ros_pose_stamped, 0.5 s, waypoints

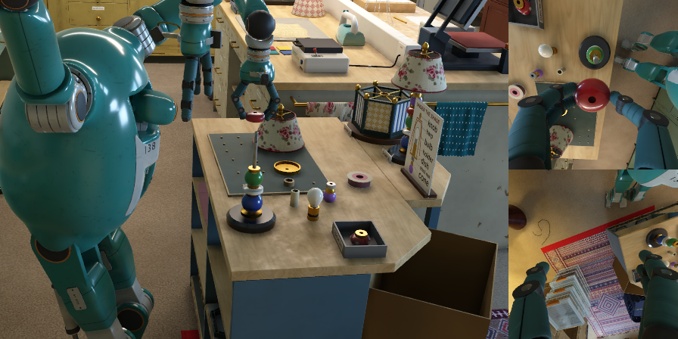R 308 -315 1248, 0 0 -100, 0 100 0, 126, tips 0 -75 146, 12 74 147, -12 74 147. L 374 160 1057, 0 1 -100, -95 -32 0, 46, tips 0 32 145, 12 -31 146, -12 -31 147. Base. Camera 533 -1457 1651, -8 90 -42, 99 12 6
right_pose: {position: {x: 0.3081, y: -0.3152, z: 1.2480}, orientation: {x: 0.000, y: 1.000, z: -0.001, w: 0.002}}
right_gripper: {position: 0.1261}
right_thumb: {thumb_x: 0.0000, thumb_y: -0.0749, thumb_z: 0.1456}
right_index: {index_x: 0.0115, index_y: 0.0736, index_z: 0.1467}
right_middle: {middle_x: -0.0115, middle_y: 0.0736, middle_z: 0.1467}
left_pose: {position: {x: 0.3744, y: 0.1600, z: 1.0575}, orientation: {x: -0.812, y: 0.584, z: 0.002, w: 0.003}}
left_gripper: {position: 0.0456}
left_thumb: {thumb_x: 0.0000, thumb_y: 0.0317, thumb_z: 0.1453}
left_index: {index_x: 0.0115, index_y: -0.0308, index_z: 0.1462}
left_middle: {middle_x: -0.0115, middle_y: -0.0313, middle_z: 0.1465}
base: {forward: 0.0000, left: 0.0000, turn_left: 0.000}

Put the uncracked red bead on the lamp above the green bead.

right_pose: {position: {x: 0.3078, y: -0.3149, z: 1.2483}, orientation: {x: 0.000, y: 1.000, z: -0.001, w: 0.002}}
left_pose: {position: {x: 0.3786, y: 0.1443, z: 1.0515}, orientation: {x: -0.792, y: 0.610, z: -0.001, w: 0.001}}
left_gripper: {position: 0.0308}
left_thumb: {thumb_x: 0.0000, thumb_y: 0.0187, thumb_z: 0.1425}
left_index: {index_x: 0.0115, index_y: -0.0211, index_z: 0.1444}
left_middle: {middle_x: -0.0115, middle_y: -0.0208, middle_z: 0.1446}
base: {forward: 0.0001, left: -0.0001, turn_left: 0.000}
